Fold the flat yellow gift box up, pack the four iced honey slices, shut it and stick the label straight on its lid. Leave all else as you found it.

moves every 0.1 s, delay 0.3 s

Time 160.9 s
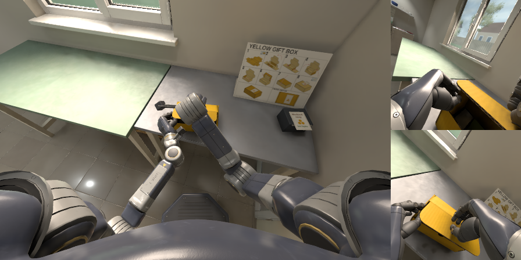C558 R499619347501599515511485598007t516539622i521561625m504561625r488562622l472564610e542624277 L475636358532537587586528457000t514463624i521447626m504450625r489453620l472451609e441631236 E500558

Rt500495501
hold
Rt501499501 Lt498485495i499513495m500502499r499500500
Rt501500500 Lt500501500i500501500m501500500r500501500
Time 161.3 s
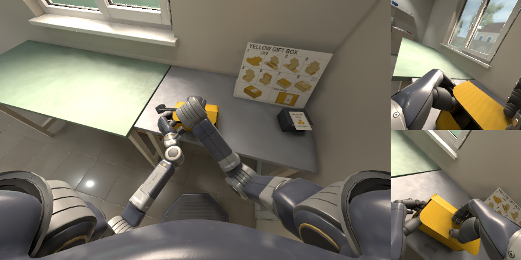C558 R499621347501599515511485598017t514529625i521562625m504561625r488562622l472564610e542625276 L475636358532537587586528457000t514463624i521447626m504452623r489453619l472451609e441631236 E500558

Rt501501500i501499501 Lt500501500i500499500m500498500r500498500l500498500
Rt501502499 Lt500502500i499497500m500497500r500497500l500497500
Rt501504499 Lt501502500i500494501m499496500r500496500l500496500
Rt501505499 Lt501506499i500489499m500490501r500493501l499489500
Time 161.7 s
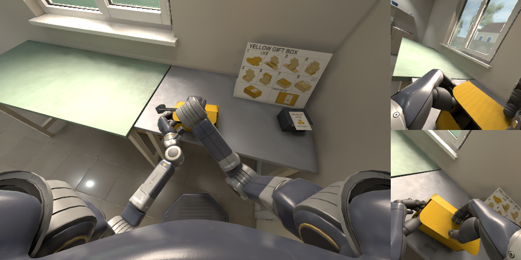C558 R499621347501599515511485598019t514528626i521562625m504561625r488562622l472564610e542625276 L475636358532537587586528457000t514464625i522447627m504452624r489453619l472451609e441631236 E500558

Lt501515499i500480497m500484501r499479503l500481500
Rt500504499i499501500 Lt501526498i500475495m500475501r499468502l500478500
Rt500504499 Lt502534497i500475499m500474501r499471501l499476501
Lt502538495i500476501m500474501r499473500l498474497
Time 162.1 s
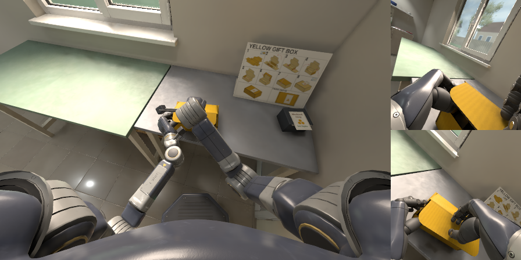C558 R499622347501599514511486598017t515529625i522560626m504561625r488562622l472564610e542625275 L475636358532537587586528457009t514468625i521442628m504446624r489449619l472445609e441631236 E500558

Rt500503499 Lt501530495i500479501m500474500r499476500l499477493
Lt499510500i500486500m500479500l501484493
Lt500498502
Rt500501500 Lt499492503i500496499r500495500l500494497
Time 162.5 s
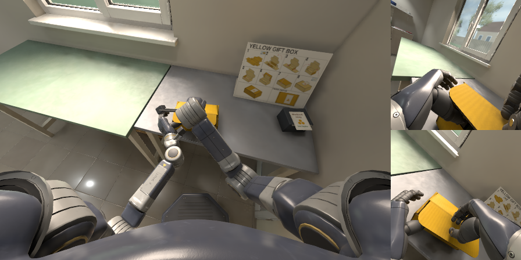C558 R499622347501599514511486598014t515532624i521561626m504561625r488562622l472564610e542625275 L475637358532537587586528456077t516505622i521411625m504415626r488412622l471412610e441631236 E500558

hold
Lt499496501
hold
hold
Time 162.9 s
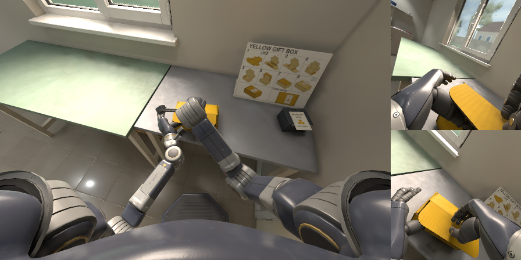C558 R499622347501599514511486598013t515533624i521561626m504561625r488562622l472564610e542625275 L475637358532537587586528456096t516514622i521396625m504394626r487395622l472397603e441631236 E500558

Rt500500501
hold
Lt501499500
Rt500499500
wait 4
Rt499499500 Lt501499500
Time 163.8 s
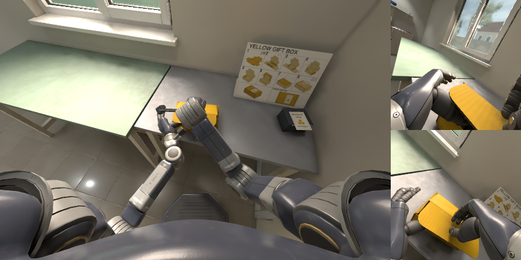C558 R499622347501599514511486598013t515533625i521561626m504561625r488562622l472564610e542625275 L475637358532537587586528456096t515509623i521394624m504394626r487393622l472396602e441631236 E500558

hold
hold
Lt500499500
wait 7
Rt500499500
hold
hold
hold
Rt499499500
hold
hold
hold
hold
hold
hold
Lt499500500
hold
L499498495498501500500
L496495487495505499500
Rt499499501 L489492482492508498500
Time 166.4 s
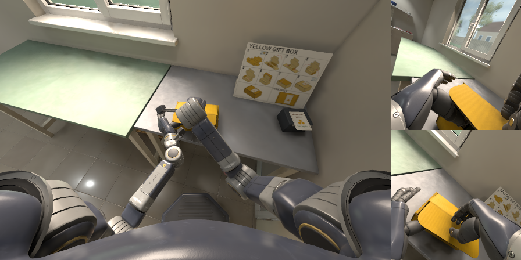C558 R499622347501599514511486598014t515532624i521561626m504561625r488562622l472564610e542625275 L475637358532537587586528456096t516508623i521394624m504394626r487393622l472396602e441631236 E500558

L478491483489510498500t500503500
R501498498 L472490487489510498500t500504500
R500490495 L468490492490509498500e487494487
R500482493 L465492497491508499500e482495497
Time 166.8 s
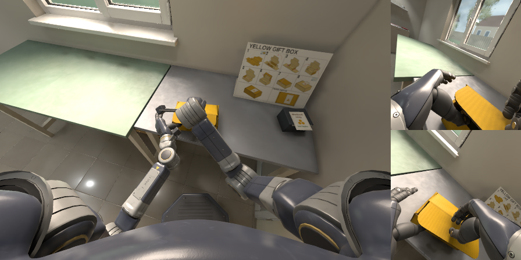C558 R499622347501599514511486598014t515532624i521561626m504561625r488562622l472564610e542625275 L473635353538543582583523449096t515508623i521394624m504394626r487393622l472396602e437630230 E500558

R497480489 L467493501491509499500t500501500e485497504
R490482478503500500500t501500499 L472494506491509498500e496503514
R484485468505500499500 L478493511491510498500e516510524
R484492468504500499500 L487494514493510498500e537514534
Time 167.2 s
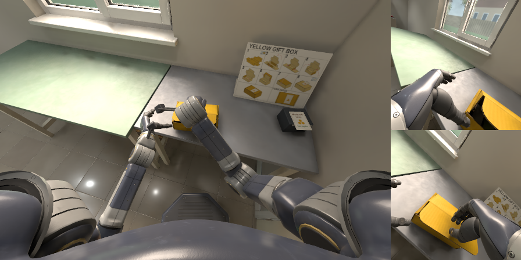C558 R499619345501599514511486598015t514532625i521561626m504561625r488562622l472564610e541624277 L459632349550553568575512435096t515512623i521394624m504394626r487393622l472396602e431627224 E500558

R487499474503500500500 L500497516495509498500
R489504478503500500500 L508500517495508498500
R489505479503500500500 L511500517495508498500
R491509483503500500500 L515499523495509497500e552488556
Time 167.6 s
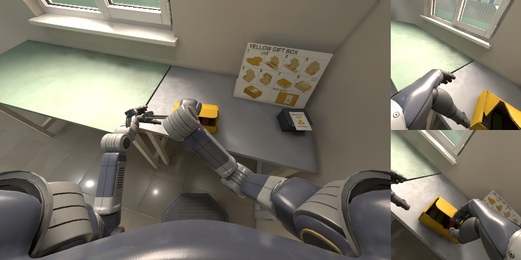C558 R493613334502598519511481598014t515532624i521561626m504561625r488562622l472564610e538624276 L450629353561559552565501424096t515513623i521394624m504394626r487393622l472396602e438630234 E500558

R496516491 L521498533495512497500e534482563
R499517497 L525498541494515496500
R500510500 L527498544493516496500
L529498542492515495500
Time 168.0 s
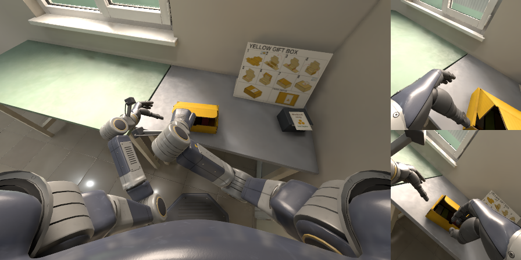C558 R488615326502597524511476596015t515532624i521561626m504561625r488562622l472564610e538626271 L455630362570560539554491416096t515513623i521394624m504394626r487393622l472396602e466629256 E500558

R501499499 L531499536491514495500
L533500526490512494500
L535502515487509494500
L537504506485507494500
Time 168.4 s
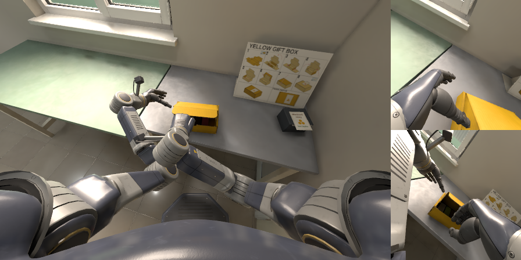C558 R487620325502597524511476596015t515532624i521561626m504561625r488562622l472564610e540627268 L467629379581557514531478407096t515513623i521394624m504394626r487393622l472396602e472617283 E500558

L537504500484506493500
L537504498484505493500e494490511
L538504497484505493500e489493510
L534505496486504494500e490495508
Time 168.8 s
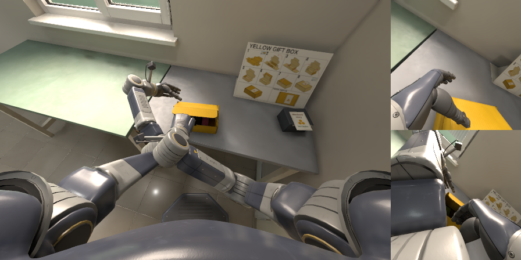C558 R487620325502597524511476596015t515532624i521561626m504561625r488562622l472564610e540627268 L483630386586549490513459410096t515513623i521394624m504394626r487393622l472396602e471607297 E500558

L528504494492502496500e495500502
L519503494497501499500e499504497
L509501495499500500500
L502500498
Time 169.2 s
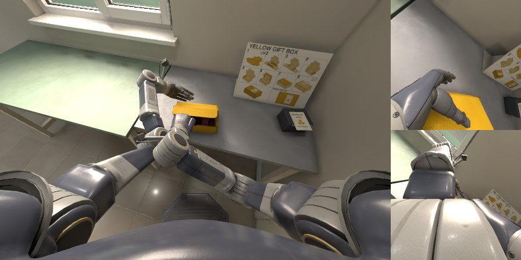C558 R487620325502597524511476596015t515532624i521561626m504561625r488562622l472564610e540627268 L499631385589536472501437422096t515513623i521394624m504394626r487393622l472396602e468603301 E500558

hold
hold
R500499500499500500500 L501499496505501499500l500499500
R500498501 L501499493509502499500
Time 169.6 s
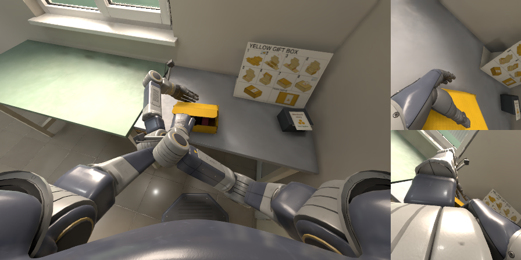C558 R487620325502597524511476596015t515532624i521561626m504561625r488562622l472564610e540627268 L504632383589534471500435424096t515513623i521394624m504394626r487393622l472396602e468605300 E500558

R500498502498500500500 L502500492510502499500
R500498502 L502500493510501499500
R500498502498501500500 L501501493511500499500
R500498502 L501501492511500498500
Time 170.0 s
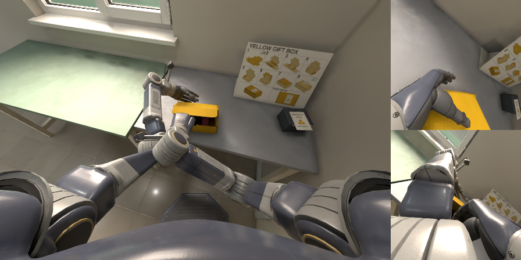C558 R487619325502597523511477597015t515532624i521561626m504561625r488562622l472564610e540627269 L504632382589535472498440420096t515512623i521394624m504394626r487393622l472396603e469607298 E500558

R500498502498500500500 L500501493509500498500
R500498502498500500500 L500501494507500499500l499498499
R500498502499501500500 L500501495505500499500
R500498502499501500500
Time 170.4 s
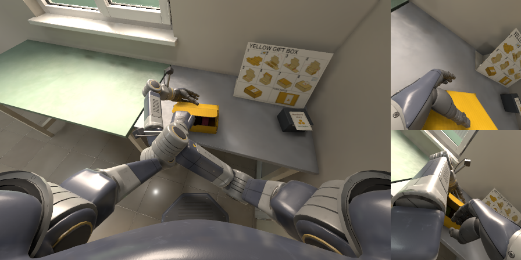C558 R487619327502598520511480597015t515532624i521561626m504561625r488562622l472564610e538626271 L504633380590538477496454411096t515513623i521394624m504394626r487393622l472397603e470613291 E500558

L501500498501500500500
Lt497500500
Lt496500500l500501500
hold
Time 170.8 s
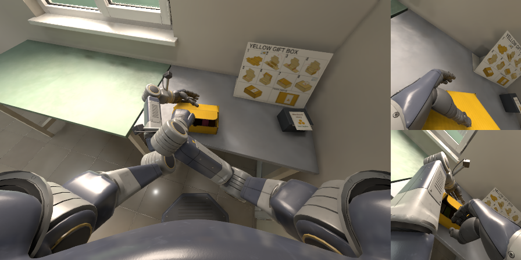C558 R487618328503598518512482598015t515532624i521561626m504561625r488562622l472564610e537625273 L504633378590538480496461408096t517512623i521394624m504394626r487393622l472395602e470615288 E500558

Lt496500500l500501501
Lt496500500l500501501e493502499
Lt496500500l500501501e486505498
Lt496500500e484506498
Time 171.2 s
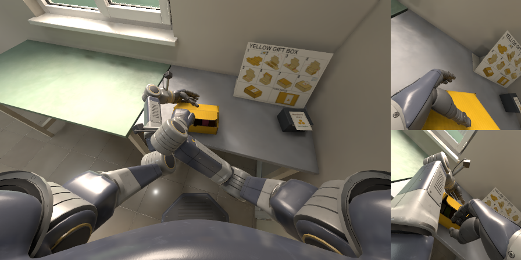C558 R487618328503598517512482598015t515532624i521561626m504561625r488562622l472564610e537625273 L504633378590538480496461408096t516512623i521394624m504394626r487393622l472396602e470615288 E500558

L500500498l500499499e484506498
Le484505499
Lt495499500e484504499
Le486503499
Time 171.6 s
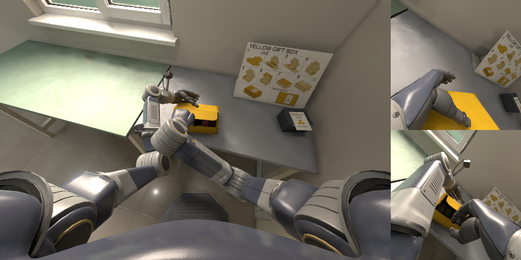C558 R487618328503598517512482598015t515532624i521561626m504561625r488562622l472564610e537625273 L504633378590538480496461408096t516512623i521394624m504394626r487393622l472396603e466617287 E500558

hold
hold
R503499502 L501500497l498497498
R505500506 L501500496l498496498
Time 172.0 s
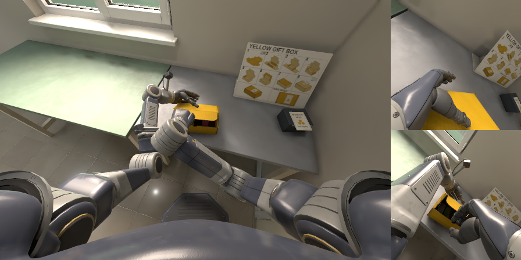C558 R487618328503598517512482598015t515532624i521561626m504561625r488562622l472564610e537625273 L504633378590538480496461408096t516512623i521394624m504394626r487393622l473398603e459619287 E500558

R504500510499499500500 L501501496500499500500
R502502511500500500500 Ll498496497
R501511505507500500500
R501522498514500499500
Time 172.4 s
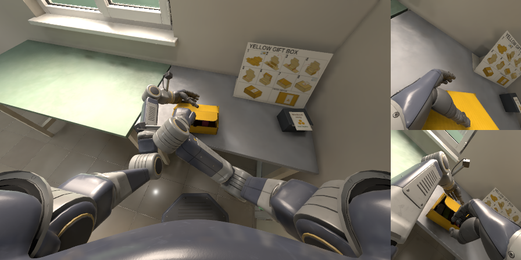C558 R488618330503598517512483598015t515532624i521561626m504561625r488562622l472564610e538625273 L504633378590538480496461408096t515512623i521394624m504394626r487393622l472396603e459619286 E500558

R501527497516500499500 Lt497500500
R501527500516500499500m500504502 Lt499501500
R501526504515500498500m500506503 Lt501501500
R501525506514500498500m500507503 Lt502501500
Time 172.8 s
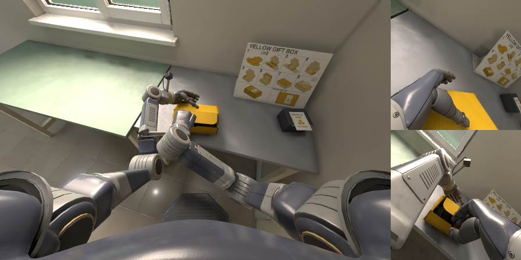C558 R489625332504595530512470595013t515532624i521561626m504558624r488562622l472564610e542627268 L504633377590538480496461408096t512512623i521394624m504394626r487393622l472395602e459620286 E500558

R501523509514500499500m500508503 Lt503500500
R502520512513500499500m499509503
R502516514512500499500m499509503
R502511516510500499500
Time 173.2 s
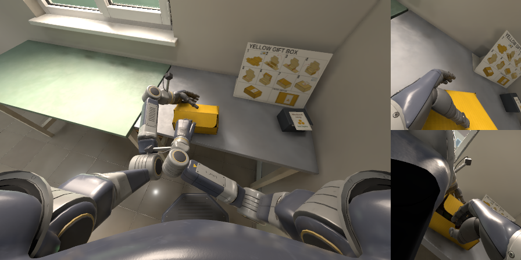C558 R489635335507586550510450586013t515532624i521561626m504558624r488562622l472564610e550631257 L504634378590539480496462408096t513512623i521394624m504394626r487393622l472395602e459620286 E500558

R502507516508500500500m500507503
R502503516506500500500
R502500510
Rm500505501
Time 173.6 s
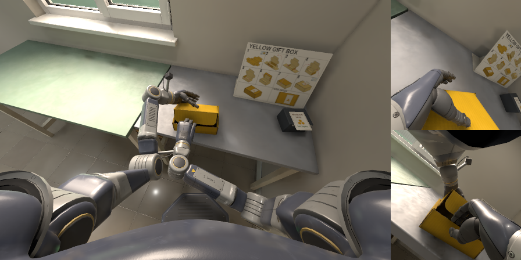C558 R490641342509577563509436576015t515532624i521561626m504561625r488562622l472564610e552632253 L504633378590539480496462408096t516512623i521394624m504394626r487393622l472395602e459620286 E500558

Rm500504501 Lt498501500l497498499
Lt497501500
Rm500503501 Ll498499499
Lt496501499
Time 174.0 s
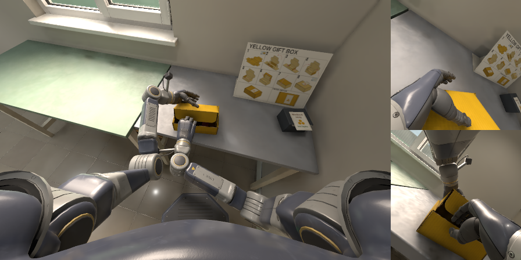C558 R490642345509575566509433574015t515532624i521561626m504563626r488562622l472564610e552632253 L504633378590538480496462408096t517512623i521394624m504394626r487393622l472395602e459620286 E500558

Rm500503500 L500501499501500500500
Rm500502500 L500501496505500499500l499501500
L500502493510500499500
L500503492513500499500t494501499l501501501
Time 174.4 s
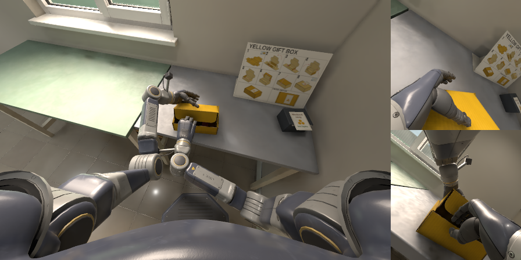C558 R490642345508575566509433574015t515532624i521561626m504563626r488562622l472564610e552632253 L504633378590538480496461408096t517512623i521394624m504394626r487393622l471394601e459620286 E500558

L500504492514500498500t494501499
L500504492513500498500t493501499l501501501
L500505493513499499500t492501499l501502501
R501498498 L501505494513499499500t492500499l501502501
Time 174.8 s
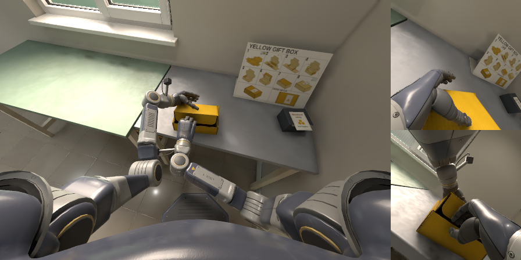C558 R490642345508575566509433574014t515532624i521561626m504561625r488562622l472564610e552632253 L504634376591539486496475403096t518511623i521394624m504394626r487393622l471395601e459622281 E500558

R500497494 L501505494513500499500t491499499
R499495486m499507502 L501505495514500499500t491498499l500501501
R498494478 L501505496515500498500t493498500
R498493475m500499500 L500505496516500498500t494497500l499502501
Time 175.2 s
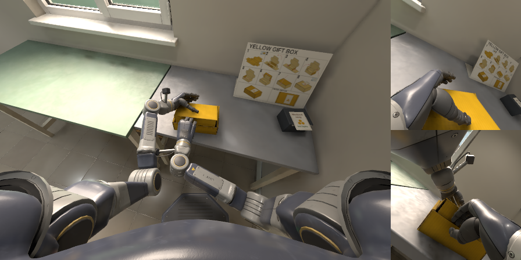C558 R490641344509575566509433574014t515532624i521561626m504560625r488562622l472564610e552632253 L504635374592539494496494400096t517509623i521394624m504394626r487393622l473396602e458626275 E500558

R498492477m500497499 L500505497517500498500t494497500l499500500
R499494486 L500505497516499498500l499498499
R499498495 L499505498514499499500
Rm500499500 L499503499509500499500t495498500
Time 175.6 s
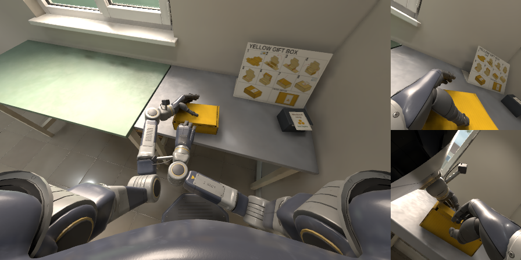C558 R489639335508575566509433574016t515532624i521561626m504564626r488562622l472564610e554632250 L504637373593537502496516401096t514509623i521394624m504394626r487393622l472398604e457628270 E500558

L501504499504500500500t494499499
Lt494499499
L502503499502500500500
hold
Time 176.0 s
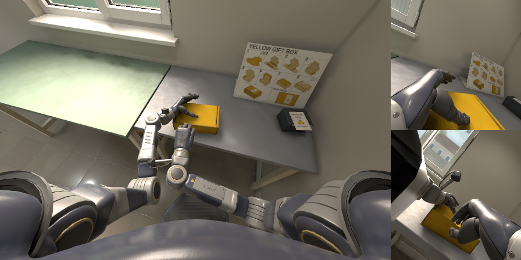C558 R489638333508574566509433574015t515532624i521561626m504562625r488562622l472564610e554632250 L504637373594534507496531405096t516508623i521394624m504394626r487393622l472396602e458628268 E500558

Lt494499500
hold
hold
hold
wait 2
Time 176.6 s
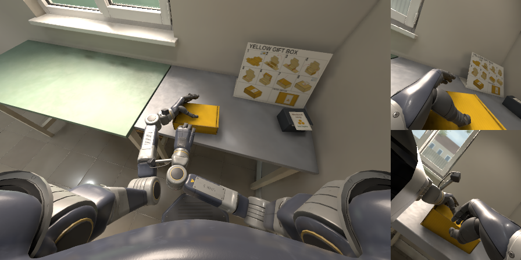C558 R489638333509575566509433574015t515532624i521561626m504562625r488562622l472564610e554632250 L504638373594534508496532405096t518508623i521394624m504394626r487393622l472396602e458628268 E500558

hold
hold
hold
hold
Lt493500500
hold
hold
hold
hold
hold
Lt493500499
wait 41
R501486499t500496501i500505500m500505500r500505500l500505500 L501489499t495491503i500508501m500504499r500505500l500503502
R503472499 L501476500502500501500t496481502i500516501m500512499r500512500l501509505
R511464498501500500500t500496500 L498472501505503503500t500484501i500514501m500512500
R523465497501500499500i500502500 L493476502509507506500t502492499i500512500m500513500r500511500l501509504
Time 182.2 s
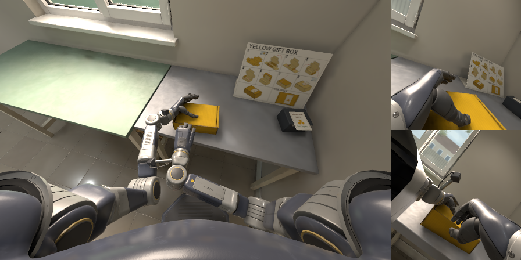C558 R489638333509575566509433574015t515532624i521561626m504562625r488562622l472564610e554632250 L504638373594534508496532405096t518508623i521394624m504394626r487393622l472396602e458628268 E500558

R537477496502501498500 L491484503511510508500t501494499i500512500m500513500r500511500l500509503
R547491495503501498500 L491493503511511508500t500491500i500511500m500512500r500511500l500509502
R551497495503501498500 L491496503511510508500t500489500i500512500m500512500r500511500l500512501
R552498494503501498500 L491497503512510509500t500491500i500511500m500512500r500512500l500512500
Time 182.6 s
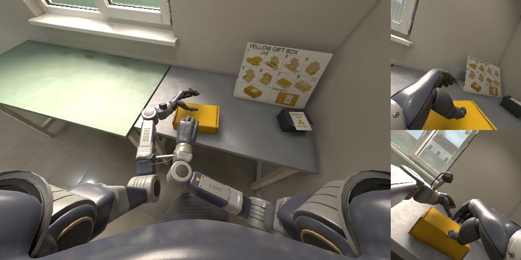C558 R494624332509574567509433574024t515528624i521566626m504566625r488567622l472569610e555632248 L502628373592538505490539408066t515491625i521411626m504408625r487406622l473405607e457627271 E500558

R552498494503501498500 L491497503512511509500t500493500i500505500m500511500r500512500l500511500
R551498495503502498500 L491497503511511508500t500499500i500504500m500505500r500506500l500504500
R551498495503502498500 L491497503511510508500t500498500m500503500r500505500l500504500
R552498495503501498500 L491497503511510509500i500503500m500501500
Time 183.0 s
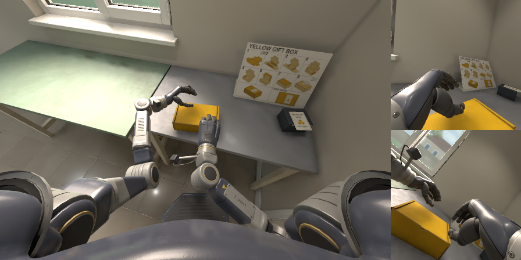C558 R515621330512571569508430571025t515527624i521566626m504567625r488567622l472569610e564629226 L498626375587549499470551420039t515480624i521427626m504424625r487421622l473420609e455623280 E500558

R552498494502501498500 L491497502511510509500t501492499i500505499m500502500
R551498494502502498500 L491497502512510509500t500499500i500501500m500501500
R551498495503502498500 L491497502512511509500i500498500
R551498495503501498500 L491496503511511508500
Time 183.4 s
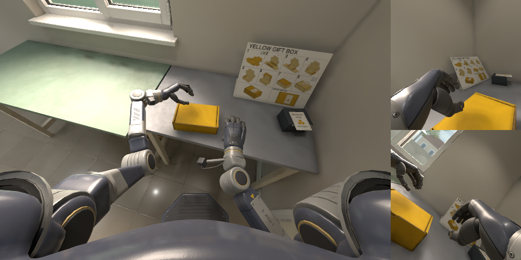C558 R539620328515568572506427568025t515527624i521566626m504567625r488567622l472569610e568620206 L494626376579561494451559436031t515477624i521431626m504430625r487429622l473427609e452618290 E500558

R551498495503501498500 L492497503511510508500
R551498495503502497500 L492497502511510509500
R551499495503502497500 L491497502511510509500
R551498495502501498500e466512508 L491497502511510508500
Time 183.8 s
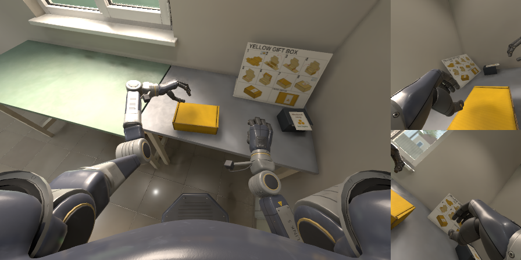C558 R562619326519565573505425566025t515527624i521566626m504567625r488567622l472569610e568611194 L489625378570571494434561456029t515475624i521431625m504431625r487430622l473428609e448612298 E500558

R551498494502501498500e484514513 L491497502511511508500
R551498494503501498500e494516517 L492497502511510509500
R552498495503502498500e499517521 L494497501509508507500
R551497495503502498500 L496498499506505504500
